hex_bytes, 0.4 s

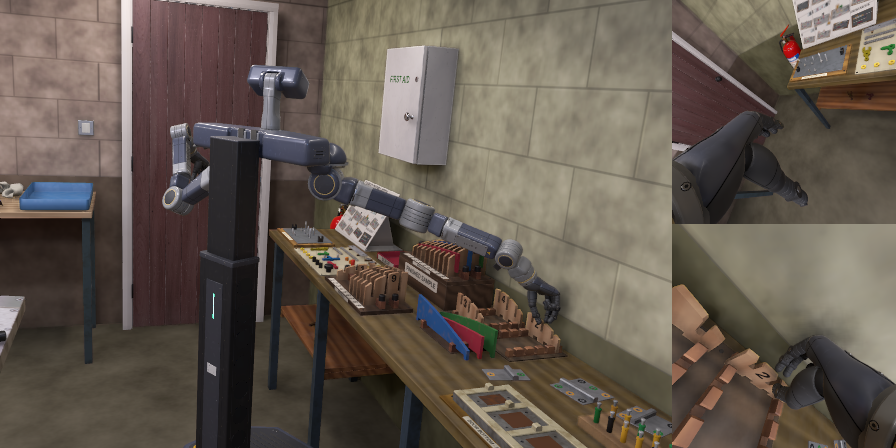R 672 633 1736, 14 97 -22, 94 -7 32, 17, tips 15 31 124, 24 63 126, 6 62 125, -10 40 66, -22 39 59. L -535 421 2523, -1 100 -1, -44 -1 -90, 96, tips 15 12 123, 21 -106 124, 4 -106 125, -13 -107 122, -28 -104 102. Base. Camera 710, 2 22 98, 100 -7 0

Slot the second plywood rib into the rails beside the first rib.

8247FB88C8087EF811D24800800800800800800800800800800800800800800800800800800800800800000800800800800800800800800800800800800800800800800800800
